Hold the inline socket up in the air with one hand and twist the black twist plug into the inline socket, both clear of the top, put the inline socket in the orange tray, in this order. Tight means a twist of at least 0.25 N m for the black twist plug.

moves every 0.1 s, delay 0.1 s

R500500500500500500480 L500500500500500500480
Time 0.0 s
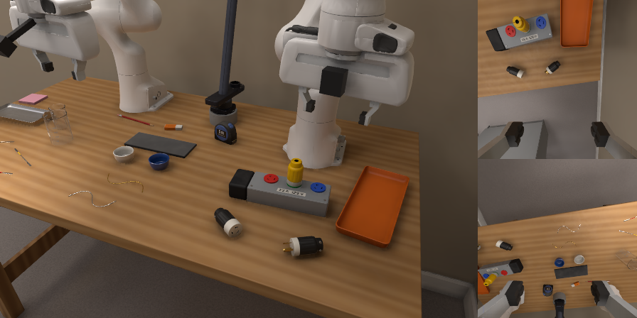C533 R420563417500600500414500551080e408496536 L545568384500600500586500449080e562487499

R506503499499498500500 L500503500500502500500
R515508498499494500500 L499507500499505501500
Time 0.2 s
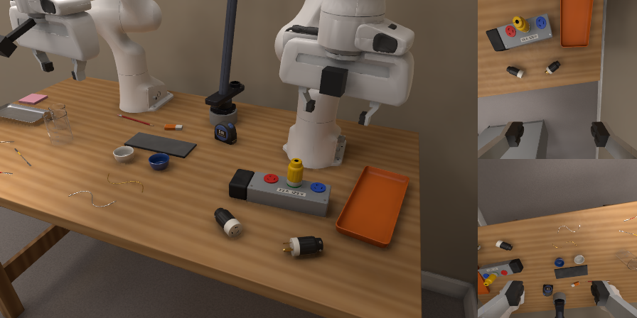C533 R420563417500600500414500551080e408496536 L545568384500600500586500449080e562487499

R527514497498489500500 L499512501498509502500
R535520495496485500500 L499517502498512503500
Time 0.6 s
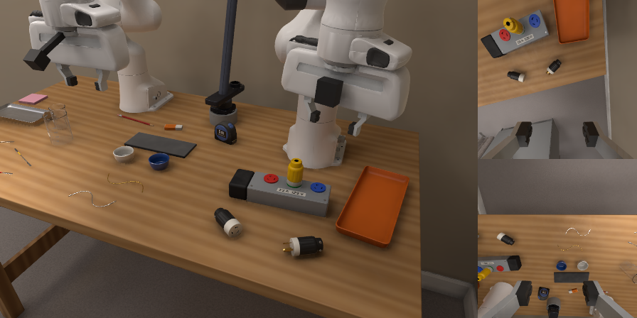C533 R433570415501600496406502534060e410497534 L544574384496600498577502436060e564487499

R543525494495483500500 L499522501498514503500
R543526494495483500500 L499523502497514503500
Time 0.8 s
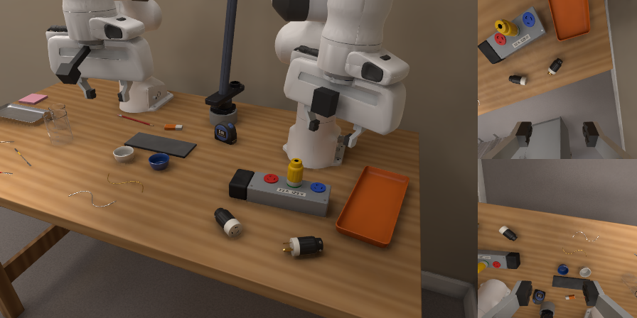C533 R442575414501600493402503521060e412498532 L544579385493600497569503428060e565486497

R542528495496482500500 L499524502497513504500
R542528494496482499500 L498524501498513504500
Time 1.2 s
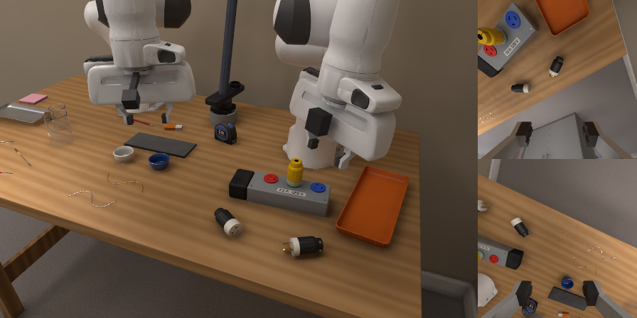C533 R461587411504599488400504493060e416503526 L543590385487599496552503414060e566486493

R541531495495483500500 L499528501498513504500
R539533494496484499500 L498530501498512504500
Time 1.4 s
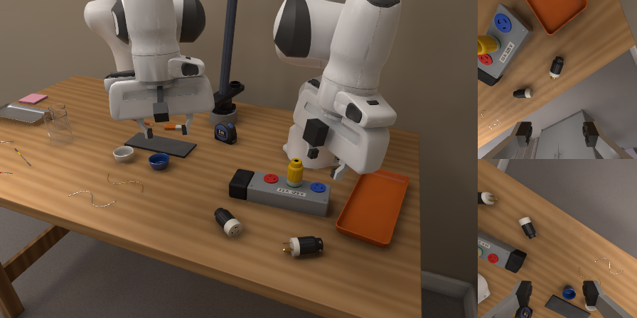C533 R468592411505599486402503483060e419507522 L543594385485599496544503410060e566486489

R538535495496485499500 L498532501498512503500
R536537495496485500500 L499534502498512503500
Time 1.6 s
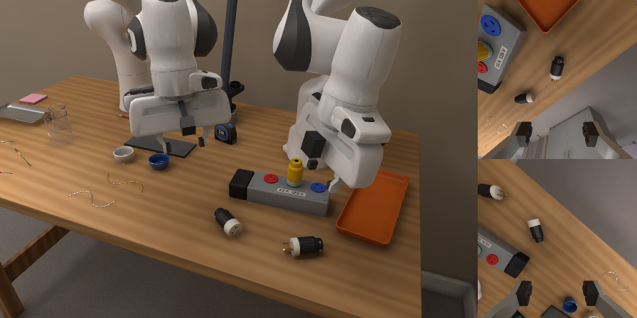C533 R479601409508598484405503468060e422512518 L543603385481598496533502406060e566485484

R533539495496486499500 L499536502498510503500
R530542496496488499500 L499538501498509503500
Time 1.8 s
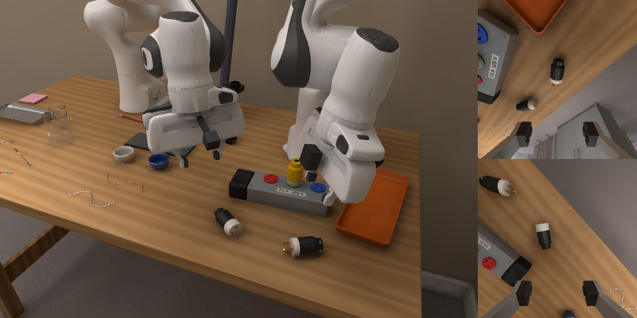C533 R485607408509598483409502459060e425517514 L542609386479598496526502403060e564485477

R522540496497491500500 L499538501498507502500
R516536498498494500500 L500534501499505501500
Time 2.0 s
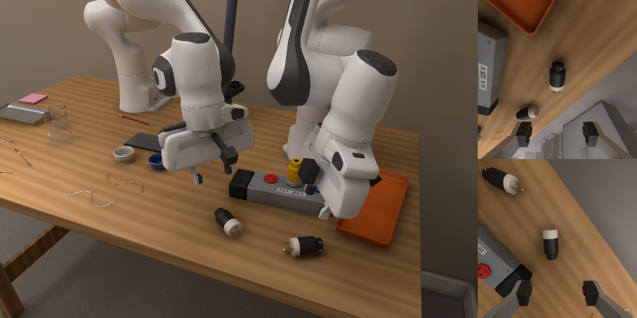C533 R493619408512597481414501449060e427524510 L542619386476597497517501401060e560486469

R507528498498497499500 L500527500500503500500
R504521499499498499500 L499520500
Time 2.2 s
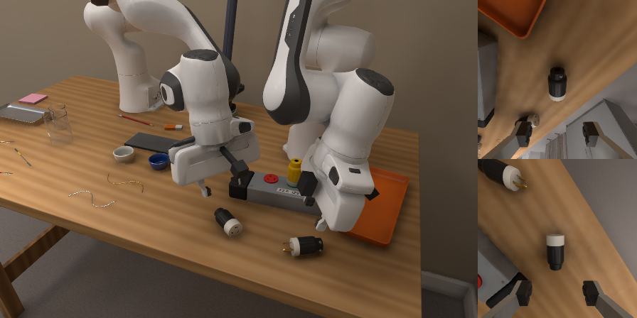C533 R496626407513597481416500446060e430529508 L542626386476597497514500401060e555488462

R501511499 L499512500
hold
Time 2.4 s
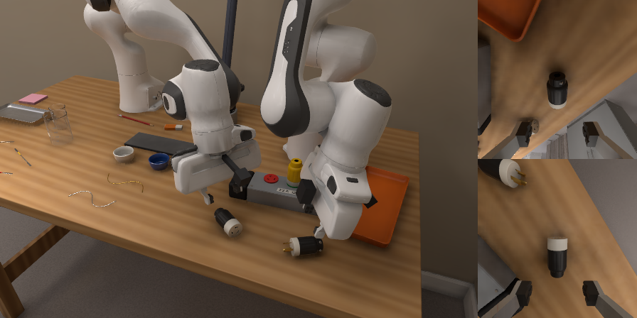C533 R496629407513597480417500445060e431532507 L542629386476597497513500401060e551490457

hold
hold
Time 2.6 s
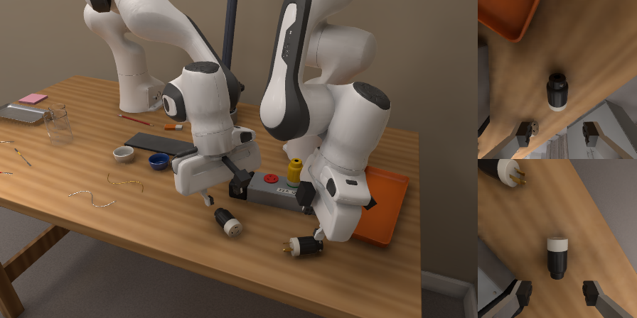C533 R496630407514597480417500445060e431533506 L542631386476597497513500401060e550491456

R499501500
L500500500
R499501500
hold
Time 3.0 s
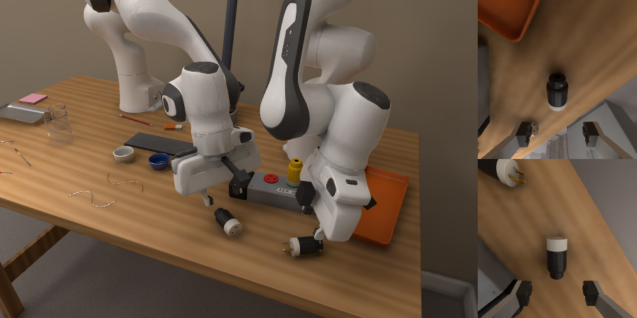C533 R496631407514597480417500445060e431533506 L542631386476597497513500401060e551491456

hold
R500503500 L500502500
R500513500 L500513500
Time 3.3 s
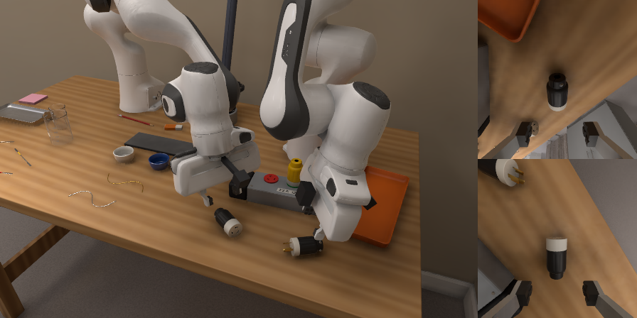C533 R496631407514597480417500445060e430533506 L542631386476597497513500401060e551491456

R500524501 L500524500500499500500
R500531501 L500530500
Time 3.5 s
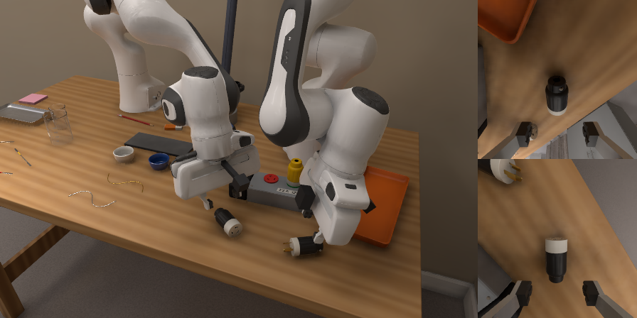C533 R496635407513597480417500445060e431534506 L542634386476597497513500401060e549492454

R501530500499501500500 L500530500
R500524500 L500525500
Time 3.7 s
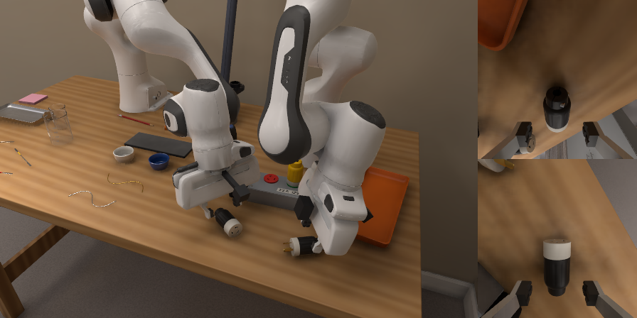C533 R496641407513597480417500445060e432538504 L542641386476597497514500401060e545495447

R501516500 L500517500
R500508500 L500509500
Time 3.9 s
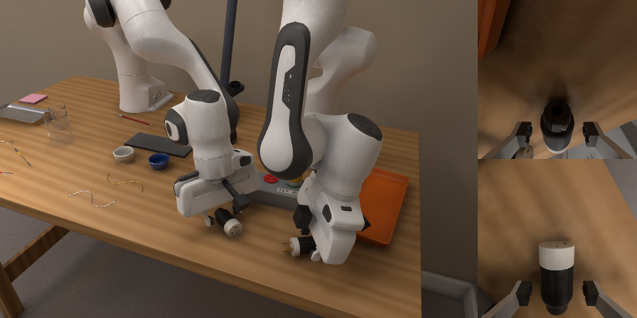C533 R496646407513597480416500445060e433542503 L542646386476597497514500401060e543499442

R500505501 L500504500
R500502500 L500502500
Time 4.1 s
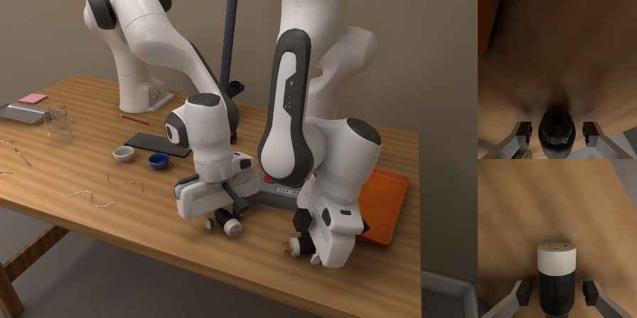C533 R496648407513597480416500445060e433543503 L542648386476597497514500401060e542500440

hold
hold
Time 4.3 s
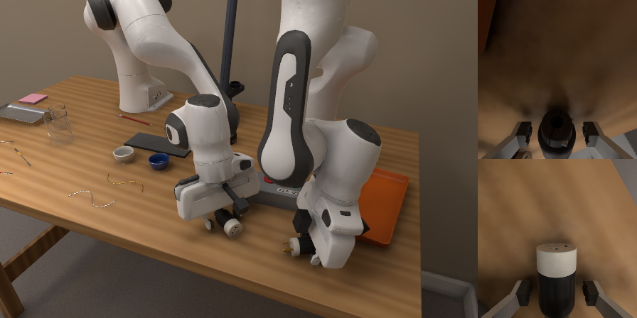C533 R496648407513597480416500445060e433544503 L542648386476597497514500401060e542501439

R500500500500500500460 L500499500500500500460
R500500500500500500460 L500499500500500500460
R500500500500500500460 L500500500500500500460
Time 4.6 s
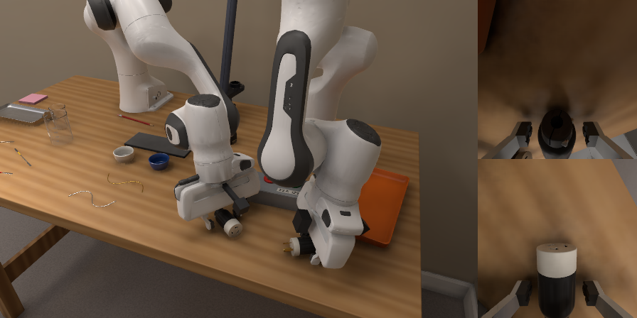C533 R496648407513597480416500445060e433544503 L542648386476597497514500401060e542501439

L500500500500500500460
R500500500500500500460 L500500500500500500463
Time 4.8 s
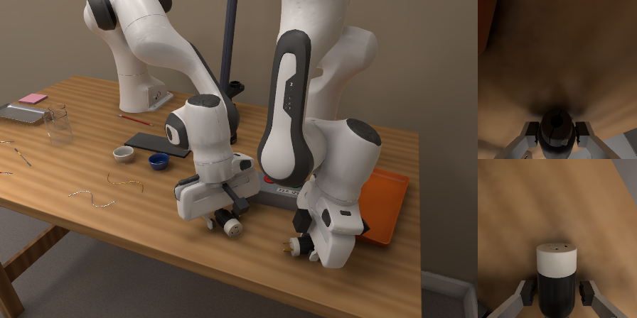C533 R496648407513597480416500445045e433544503 L542648386476597497514500401037e542501439

R500500500500500500490
R500500500500500500490
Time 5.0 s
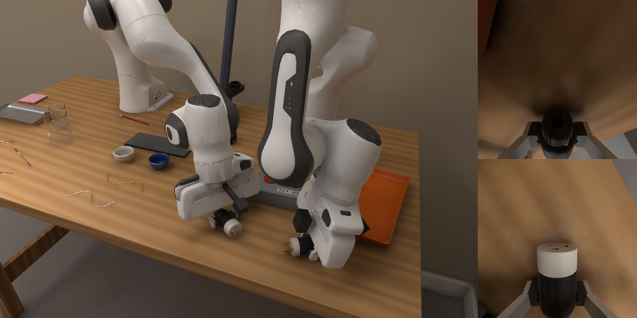C533 R496648407513597480416500445037e433544503 L542648386476597497514500401037e542501439

R500500500500500500490
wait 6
R501499500
hold
hold
hold
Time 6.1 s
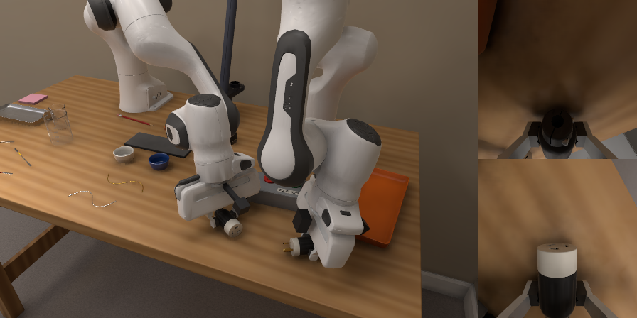C533 R497648407513597480416500445037e433544503 L542648386476597497514500401037e542501439

R500488500 L500489500
R500476500 L500477500
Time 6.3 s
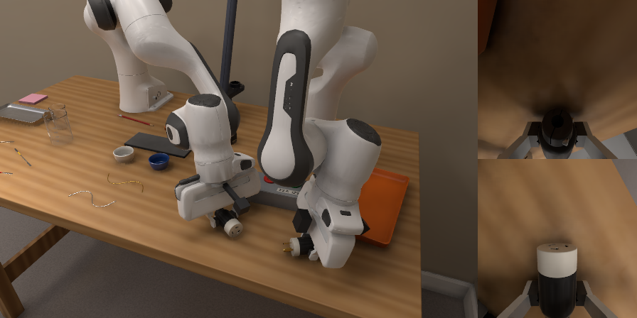C533 R497648407513597480416500445037e433544503 L542648386476597497514500401037e542501439

R501460499 L500462499
R502453501502500499500 L501454500500501500500
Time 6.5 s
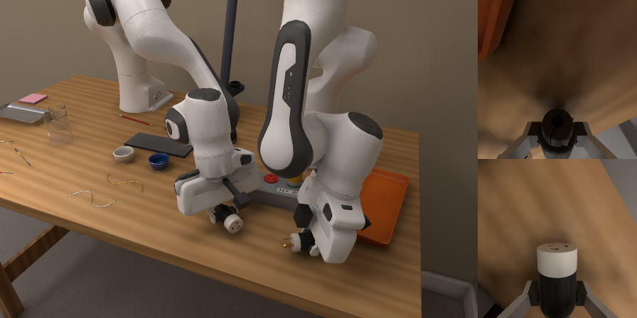C533 R497643407513597479416500445037e433540504 L542643386476597497514500401037e544497444

R508448502504501496500 L503450499499505502500
R513452504506502493500 L505455500499510503500
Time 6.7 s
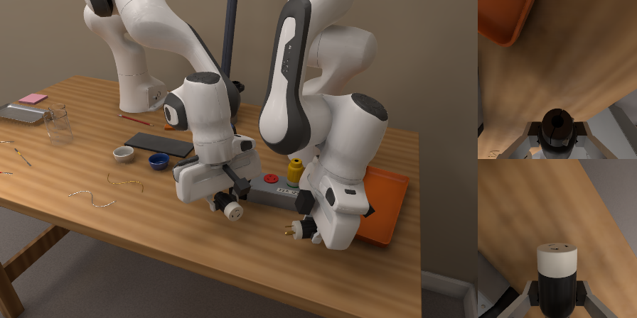C533 R497633407514597480416501446037e431534506 L542633386476597497514500401037e549492453

R520460505509502489500 L508463499498514504500
R524466506510503486500 L509471499498517504500
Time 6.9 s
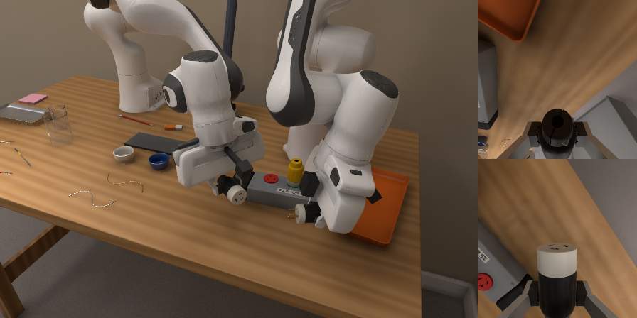C533 R500622408519597484415507447037e429529508 L543623386474596498507499400037e557488463

R525472507511504486500 L509477499499518505500
R526474507511504486500 L510479499498517505500
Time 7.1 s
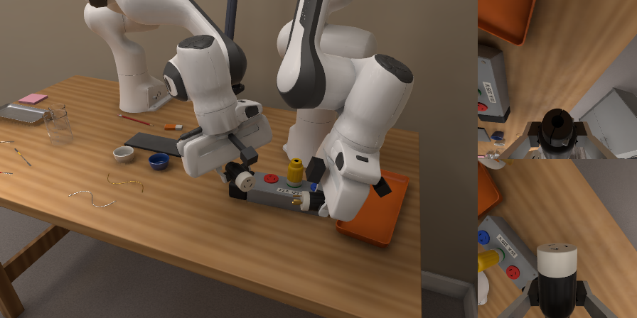C533 R504617409526596489416517449037e427529507 L545618386472596499497498400037e561486469

R527477506511504485500 L509480499498517505500
R526478505511503485500 L509481500498517505500
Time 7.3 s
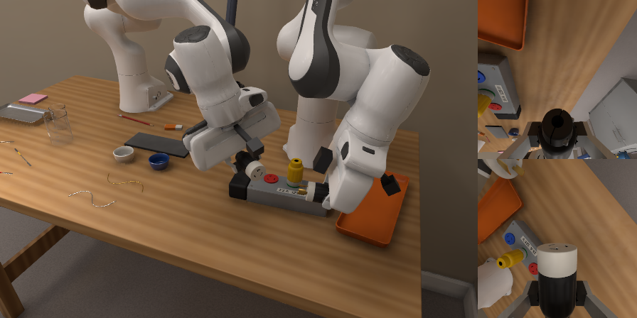C533 R511609411537593497417532455037e427529507 L547612386467595503480496402037e564486473

R526479505511503485500 L509482501499517505500
R526478505510504485500 L509482501499517505500
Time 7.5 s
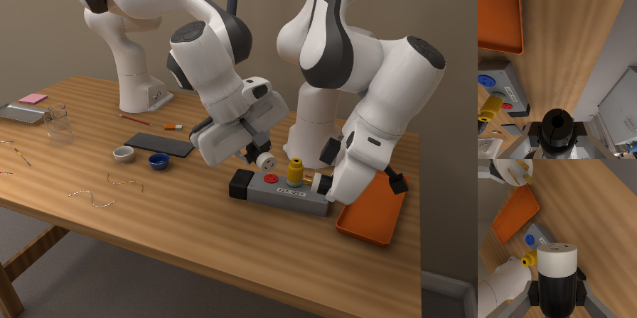C533 R515606412545589502419542459037e426531506 L549608386465594505470494405037e566486475

R527479506510504486500 L508483501499517504500
R526479505511504486500 L508484501498517504500
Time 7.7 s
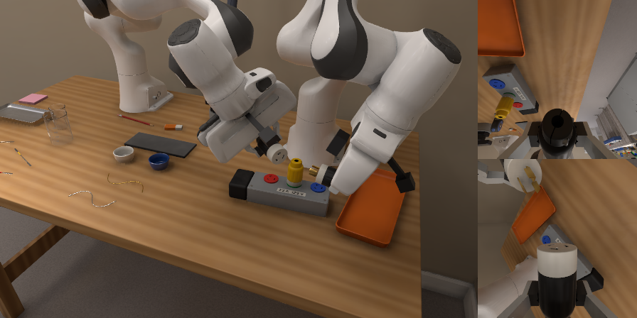C533 R522600414557582509424556467037e426533505 L551604386462592510455491411037e568486477

R526481505511504485500 L508484502498517505500
R526481504510504485500 L508485503499517505500
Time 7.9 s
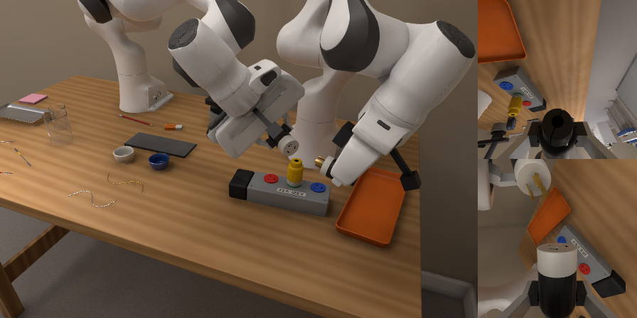C533 R528595415565575513430566474037e426535504 L553600387461591513444488418037e569486478

R527482504510503485500 L508485503499517505500
R527483503510503485500 L507486504499517504500
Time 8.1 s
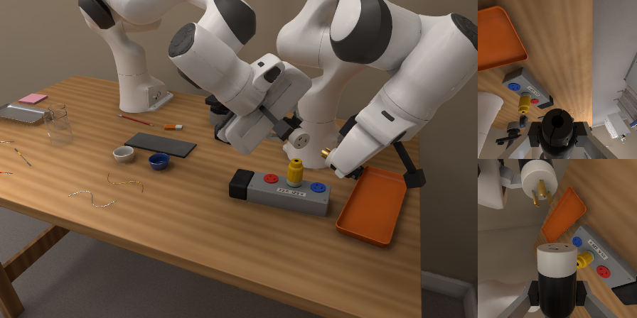C533 R534591416574566517437575482037e427538503 L555596387460590517434484427037e570486479

R526484503511504486500 L507486504499517504500
R525484504510504486500 L507488505499517505500
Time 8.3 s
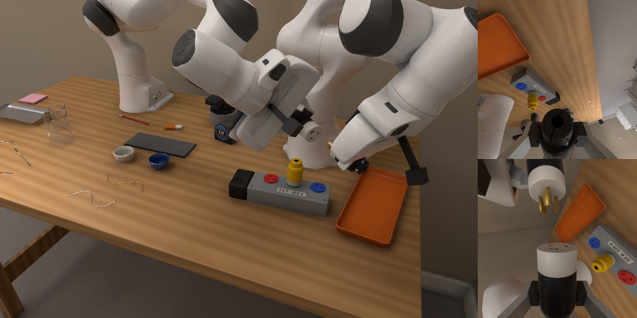C533 R539588417579558519443581487037e428542502 L556594388459589520427482434037e571486480

R521488503508503488500 L506490505499514504500
R516492501506503491500 L504493504499510503500
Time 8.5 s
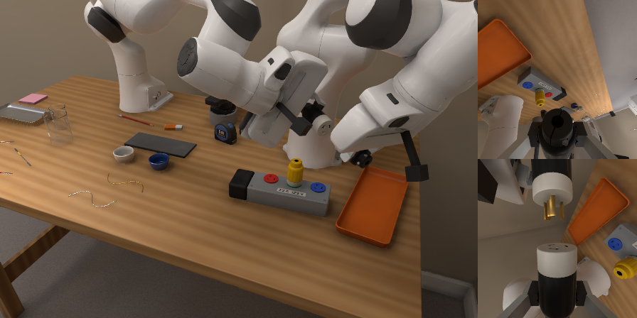C533 R544584418585548521452587496037e430545502 L558591389460588525419479445037e571486480

R508495500503502495500 L500496506500505501500
L497497508
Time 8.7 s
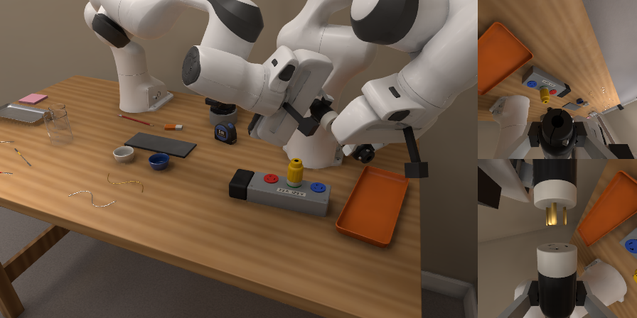C533 R549581418590538522460592503037e431547501 L559589390460587528414475455037e572486481

L496498507500500500500
L498499504
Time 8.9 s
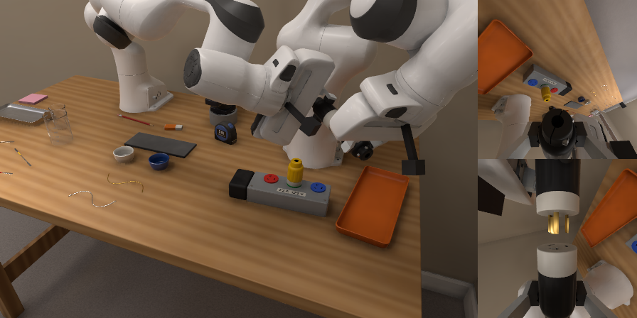C533 R550581418590537521461592504037e432547501 L558588392460587529414475456037e572486483

L499499502
hold
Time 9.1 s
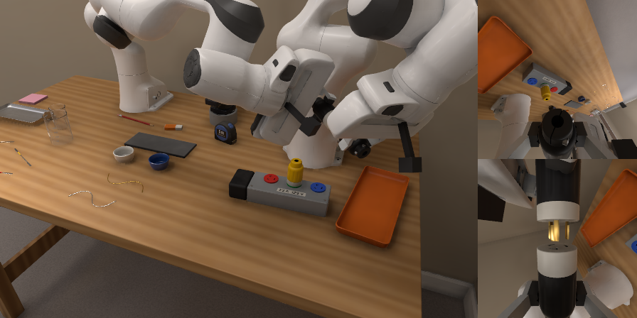C533 R550581418590537521461592504037e431547501 L558588393460587529414475456037e573486484

hold
hold
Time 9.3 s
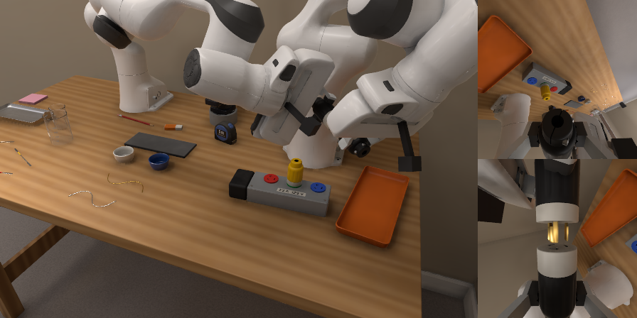C533 R550581418590537521461592504037e431547501 L558588393460587529414475456037e573486484

R501500500 L499500502
L498499504
L498498505
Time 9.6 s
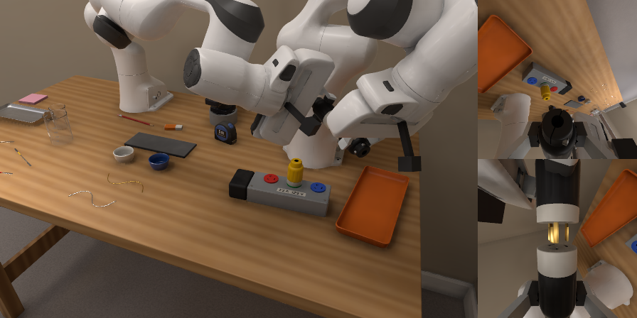C533 R550581418590537521461592504037e432547501 L558588394460587529414475456037e573486485

L498498504
hold
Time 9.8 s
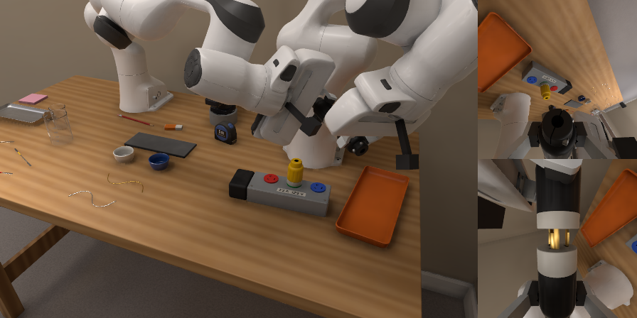C533 R550581418590537521461592504037e432548501 L557588394460587529414475456037e574486486

L500500501
hold
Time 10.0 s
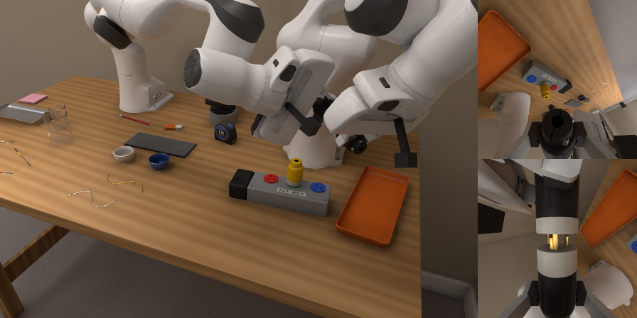C533 R550581418590537521461592504037e432548501 L557587395460587529414475456037e574486487

L500500500
hold
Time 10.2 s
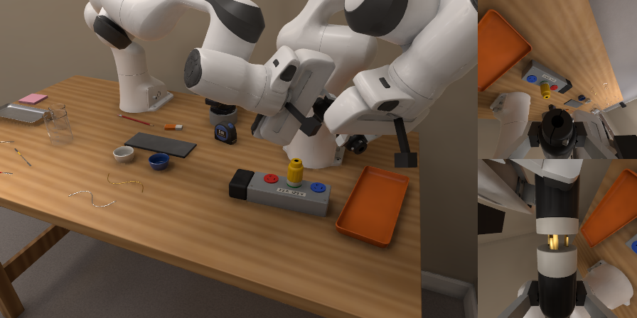C533 R550581418590537521461592504037e432548501 L557588395460587529414475456037e574486487

L498499503
L497498506
L497498508
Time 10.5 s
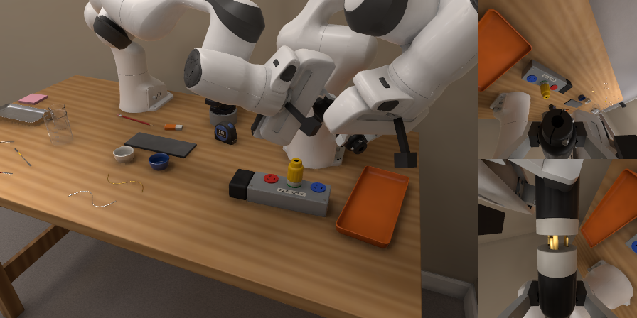C533 R550581418590537521461592504037e432548501 L557587396460587529414475456037e574487487

L495498509
L496498508
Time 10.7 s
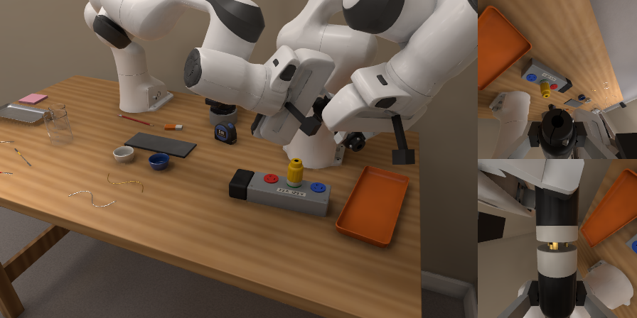C533 R550581418590537521461592504037e431547501 L556587397460587529414475456037e575487489

L496499508
hold
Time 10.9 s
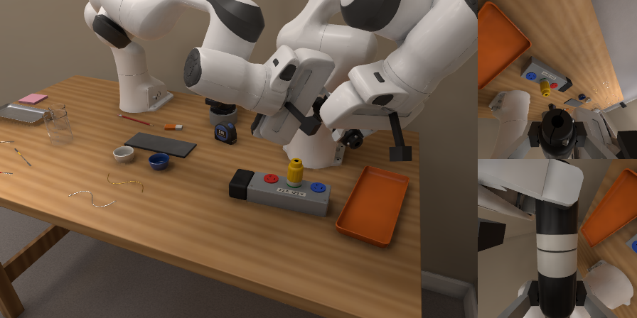C533 R550581419590537521461592504037e431547501 L556587398460587528414475456037e575487491

L496500505
L496500504
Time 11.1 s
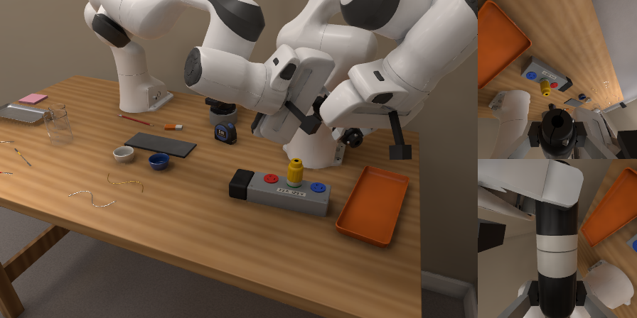C533 R550581419590537521461592504037e431547501 L556586399460587528414475456037e576487492

hold
L497501503500500501500
L497501502499499505500
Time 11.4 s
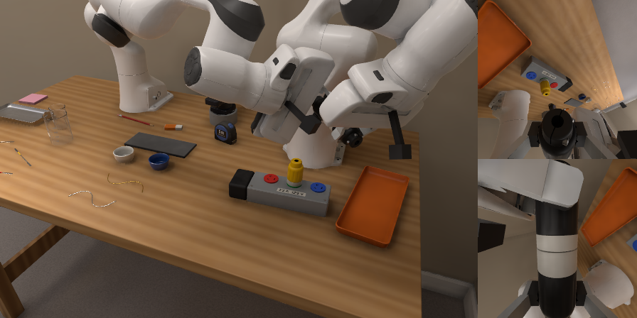C533 R550581419590537521461592504037e431546501 L555586399460587528414475456037e576487492

L498501500497498509500
L498500498496498511500
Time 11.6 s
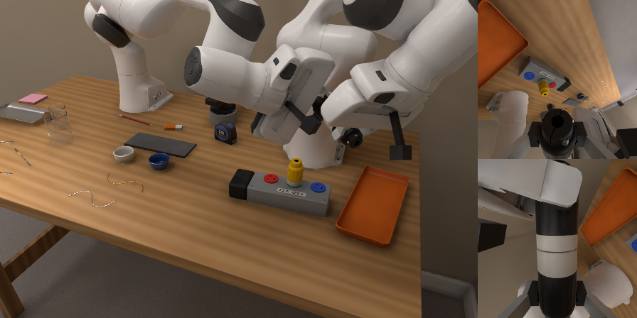C533 R550581419590538522461592504037e431547501 L555586399456586527416471455037e576487492

L499500498495498512500
L499500498495497511500
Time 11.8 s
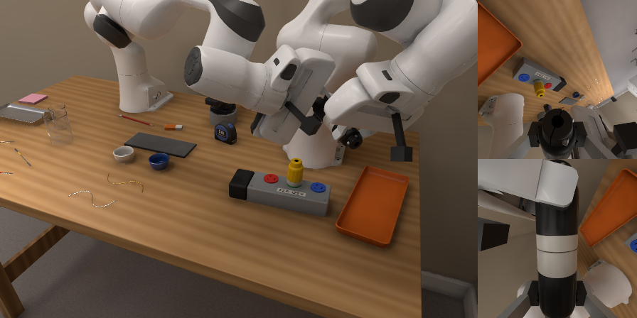C533 R550581418590538522460592504037e432547501 L555587398449583524418463455037e577487492

L500499499496497510500
R500499500 L499499500497498508500
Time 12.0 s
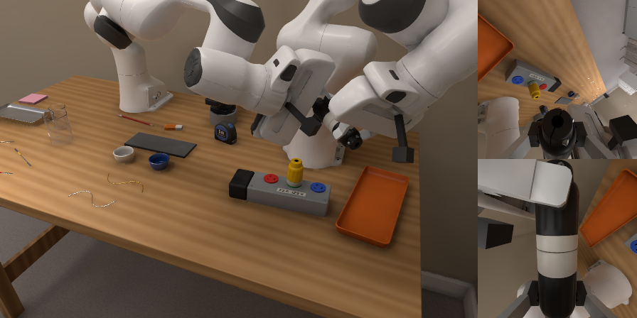C533 R550581418590538522461592504037e432548501 L555587398443580520423455455037e578488493

L499499500497498507500
R500500500501501498500 L500499500498498506500
